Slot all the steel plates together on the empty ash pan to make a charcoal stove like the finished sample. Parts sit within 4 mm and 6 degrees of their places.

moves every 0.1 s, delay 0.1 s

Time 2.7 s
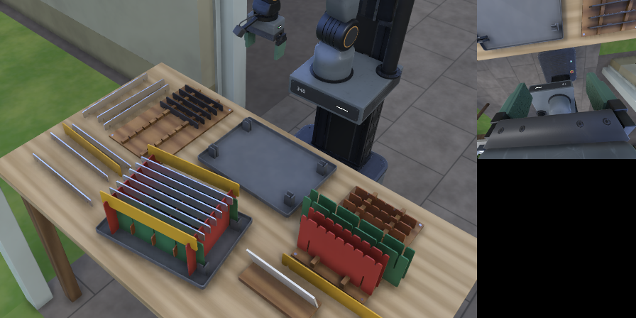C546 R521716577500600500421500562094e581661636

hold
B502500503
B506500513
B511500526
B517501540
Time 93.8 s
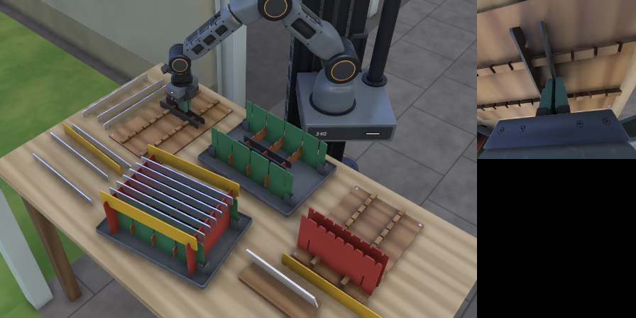C546 R456779587500600500565500576003e527684592

R500485500
R500491500
hold
hold
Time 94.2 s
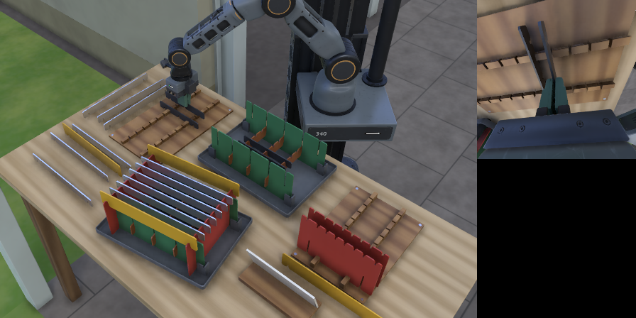C546 R456774587500600499565500576003e529682593

hold
R505492495
R512484490
R521473484
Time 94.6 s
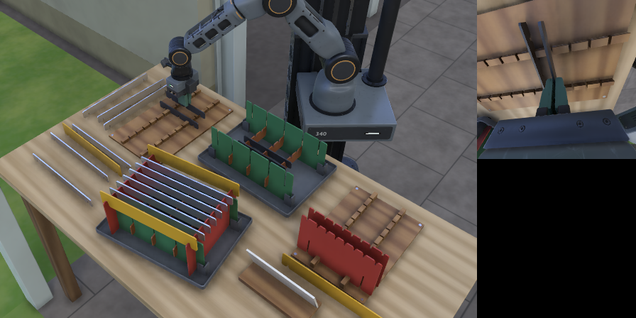C546 R458772586500600499565501576003e530681592

R528468479
R533465474
R535467471
R538470470
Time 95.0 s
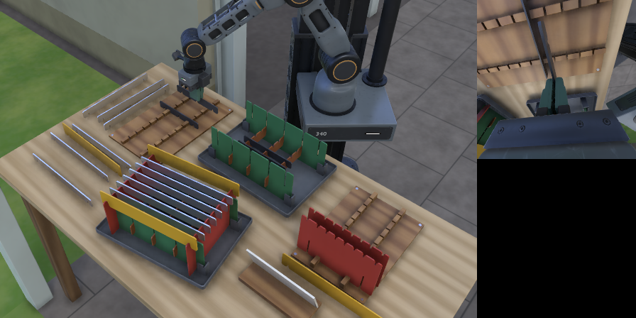C546 R470759576499600500565501576003e542672590

R540474469
R542479467
R542483466
R544488465
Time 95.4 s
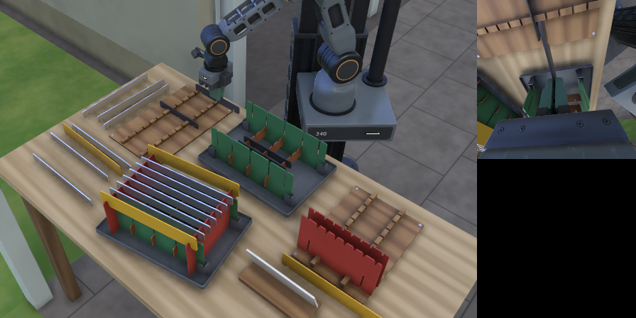C546 R487749563499600500565501576003e558665589

R545492465
R545497465
R544501465500500500500
R545505464
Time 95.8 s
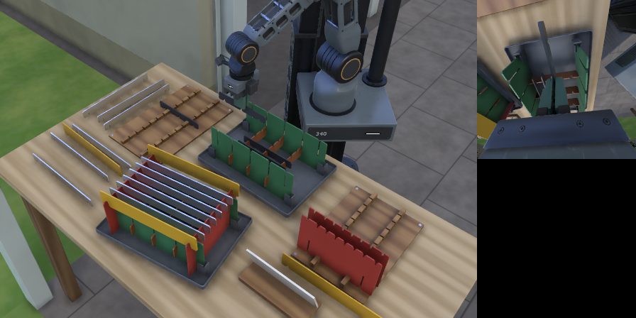C546 R506746548499600500565501576003e570662589

R544509465
R538515470500500499500
R531520476
R519520485
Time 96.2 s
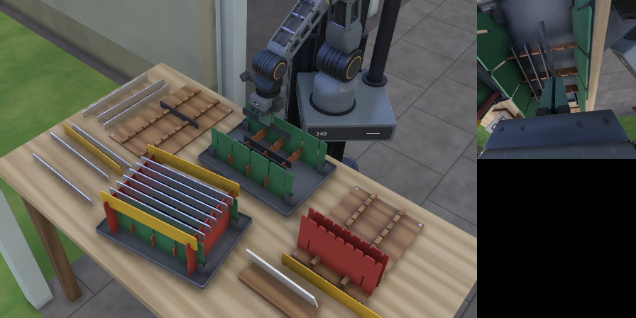C546 R523751534500600500565500576003e574662589

R509517493
R502510498
hold
hold
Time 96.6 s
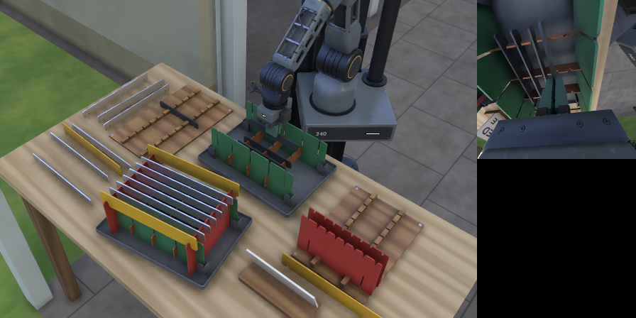C546 R527757531500600500565500576003e573662586

R500500500
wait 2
R501504500
R501508500
R501510499
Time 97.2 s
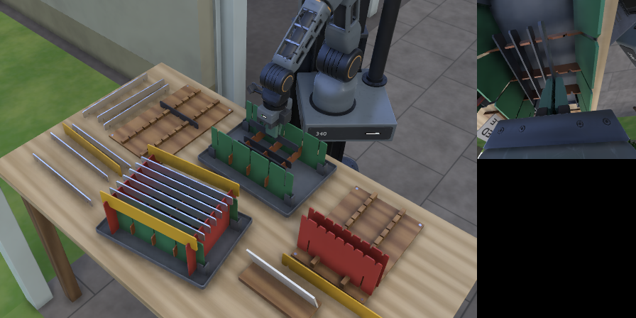C546 R527758531500600500565500576003e573662585

R501510499
R501510500
R501511500
R501511500
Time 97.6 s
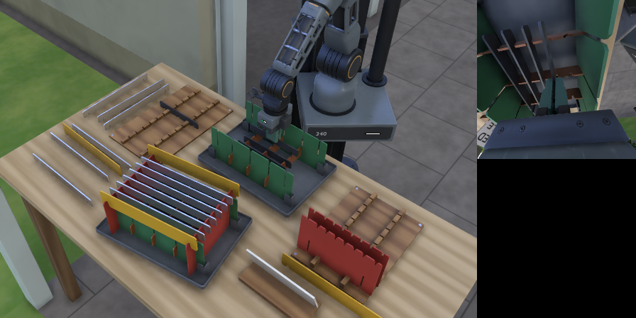C546 R527763531500600500565500576003e571663583

R501511500
R500510500
R500510500499500500510
R500507500
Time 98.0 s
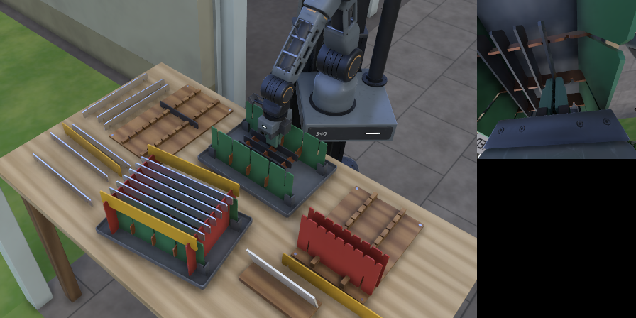C546 R527768531500600500565500576003e569664581

R500502500500500500500
hold
R500500500
hold
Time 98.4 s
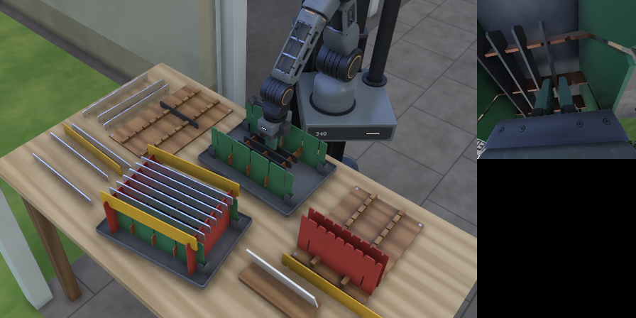C546 R527769531500600500565500576013e568664580

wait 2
R500491500
R500480500
R500468500
R499462500
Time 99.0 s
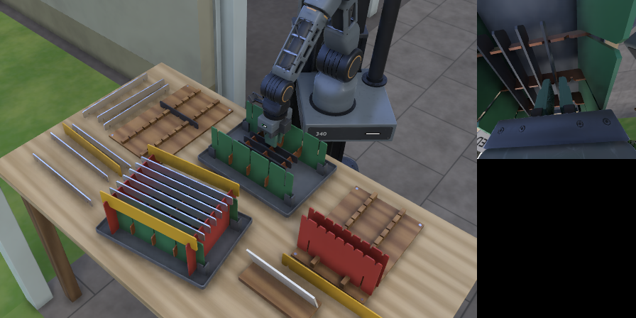C546 R527765531500600500565500576013e570663582

R496467501
R491478505500500500523
R480492512
R469502520
